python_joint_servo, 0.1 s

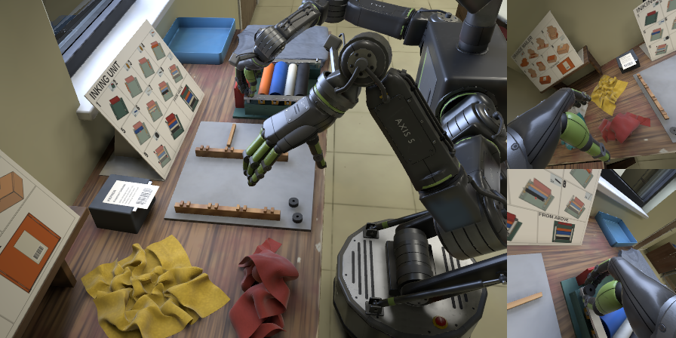R joints 98 23 -94 85 62 -102 108, 575 -138 91, 1 1 -100, 66 -75 0, 17, tips 14 30 124, 24 61 125, 6 62 125, -10 41 57, -21 40 51. L joints 126 76 -75 98 83 -107 31, 401 448 328, 1 0 -100, -97 -25 -1, 96, tips 15 12 123, 21 -106 124, 4 -106 125, -13 -107 122, -28 -104 102. Torso joints 289. Base. Camera 347 999 829, 14 -72 -67, -99 -15 -5
right.servo_j([1.706, 0.398, -1.641, 1.492, 1.080, -1.772, 1.878])
right.gripper.move(0.017)
right.move_thumb(0.014, 0.030, 0.124)
right.move_index(0.024, 0.061, 0.125)
right.move_middle(0.006, 0.062, 0.125)
right.move_ring(-0.010, 0.041, 0.057)
right.move_little(-0.021, 0.040, 0.051)
left.servo_j([2.192, 1.323, -1.317, 1.706, 1.448, -1.862, 0.548])
left.gripper.move(0.096)
left.move_thumb(0.015, 0.012, 0.123)
left.move_index(0.021, -0.106, 0.124)
left.move_middle(0.004, -0.106, 0.125)
left.move_ring(-0.013, -0.107, 0.122)
left.move_little(-0.028, -0.104, 0.102)
torso.move(0.289)
base.move(0.000, 0.000, 0.000)

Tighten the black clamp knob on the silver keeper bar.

right.servo_j([1.776, 0.254, -1.773, 1.271, 1.278, -1.874, 2.172])
right.gripper.move(0.002)
right.move_thumb(0.016, 0.045, 0.119)
right.move_index(0.022, 0.054, 0.123)
right.move_middle(0.005, 0.054, 0.122)
right.move_ring(-0.010, 0.042, 0.057)
left.servo_j([2.193, 1.322, -1.316, 1.707, 1.449, -1.864, 0.549])
